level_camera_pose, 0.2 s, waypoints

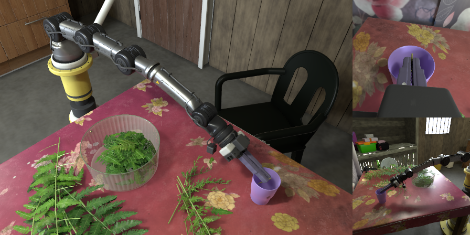R 247 669 460, 69 47 -55, -62 0 -78, 2. Camera 768, 0 69 72, 100 0 0
R562667365569547445438500422002

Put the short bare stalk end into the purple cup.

R562667365569547445438500422013
